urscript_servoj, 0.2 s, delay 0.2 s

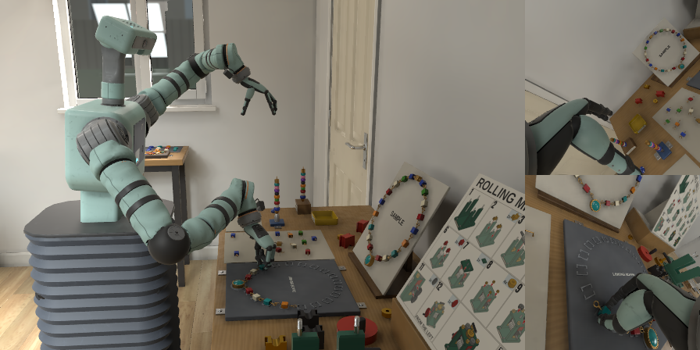R joints 36 40 -42 113 79 -145 161, 441 -224 23, -7 9 -99, 59 -80 -11, 5, tips 13 25 105, 13 48 105, 6 37 57. L joints 119 70 -78 116 118 -100 105, 457 135 392, 0 0 -100, -100 0 0, 81, tips 13 10 103, 18 -89 104, 3 -90 105. Torso joints 269. Base. Camera 352 -1386 567, 7 97 -24, 100 -8 -1
servoj([0.6204, 0.7068, -0.7345, 1.9788, 1.3712, -2.5356, 2.8112]) # right
rq_move(238) # right
set_thumb([0.013, 0.025, 0.105]) # right
set_index([0.013, 0.048, 0.105]) # right
set_middle([0.006, 0.037, 0.057]) # right
servoj([2.0786, 1.2173, -1.3632, 2.0323, 2.0664, -1.7389, 1.8333]) # left
rq_move(0) # left
set_thumb([0.013, 0.010, 0.103]) # left
set_index([0.018, -0.089, 0.104]) # left
set_middle([0.003, -0.090, 0.105]) # left
set_torso([0.269])
set_base([0.000, 0.000, 0.0000])

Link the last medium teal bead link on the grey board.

servoj([0.6240, 0.6795, -0.7968, 1.9896, 1.3203, -2.6409, 2.9085]) # right
rq_move(247) # right
set_thumb([0.013, 0.028, 0.105]) # right
set_index([0.014, 0.048, 0.105]) # right
set_middle([0.006, 0.037, 0.060]) # right
servoj([2.0781, 1.2161, -1.3633, 2.0305, 2.0660, -1.7387, 1.8325]) # left
set_base([0.000, 0.000, 0.0001])
